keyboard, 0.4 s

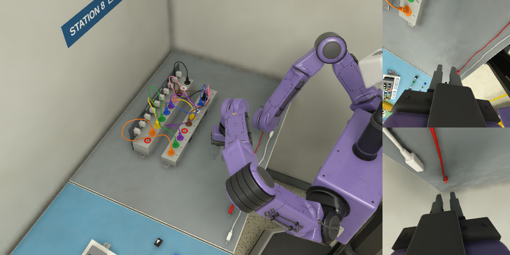R 346 1084 1005, 34 57 74, -91 0 42, 21. L 97 977 698, -18 98 -10, 98 17 -5, 21. Base. Camera 1149, 0 76 65, 100 0 0

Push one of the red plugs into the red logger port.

R> d1 f20 w8
